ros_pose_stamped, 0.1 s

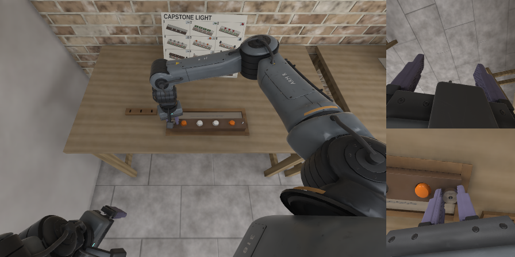R 507 -290 895, 0 -1 -100, 58 82 -1, 26. L 340 120 1077, 0 0 -100, 20 -98 0, 94. Base. Head -52 63. Camera 199 -50 1571, 28 -36 -89, -79 -62 0
right_pose: {position: {x: 0.5069, y: -0.2904, z: 0.8951}, orientation: {x: 0.304, y: 0.953, z: -0.005, w: 0.000}}
right_gripper: {position: 0.0257}
left_pose: {position: {x: 0.3397, y: 0.1203, z: 1.0768}, orientation: {x: 0.995, y: 0.098, z: -0.002, w: 0.001}}
left_gripper: {position: 0.0940}
base: {forward: 0.0000, left: 0.0000, turn_left: 0.000}
head: {pan: -0.906, tilt: 1.100}

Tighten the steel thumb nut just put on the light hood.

right_pose: {position: {x: 0.5073, y: -0.2901, z: 0.8951}, orientation: {x: 0.298, y: 0.955, z: -0.005, w: 0.000}}
right_gripper: {position: 0.0407}
left_pose: {position: {x: 0.3400, y: 0.1206, z: 1.0770}, orientation: {x: 0.995, y: 0.098, z: -0.001, w: 0.001}}
base: {forward: 0.0000, left: -0.0001, turn_left: 0.000}
head: {pan: -0.904, tilt: 1.100}
